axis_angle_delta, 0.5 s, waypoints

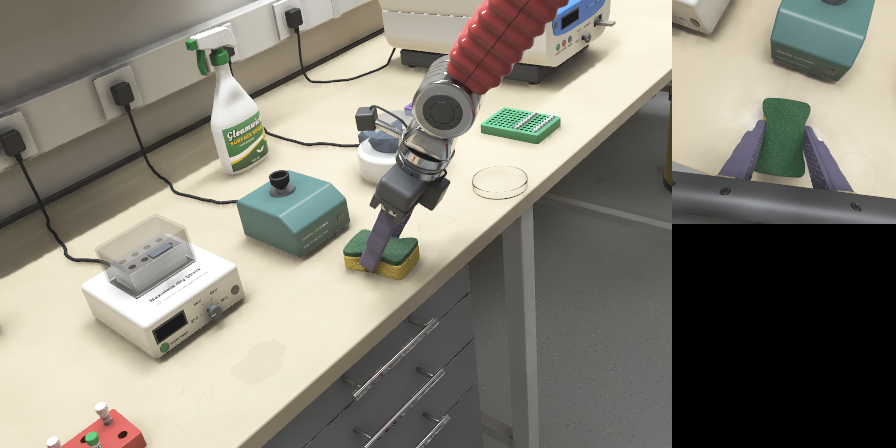R 338 559 23, 25 40 -88, 84 -54 -1, 51. Camera -499 555 581, 85 6 -52, -3 -99 -17

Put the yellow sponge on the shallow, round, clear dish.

position: 4.8 -4.9 0.2; rotation: -0.93 -0.16 -0.32 0.4; gripper: 4.9
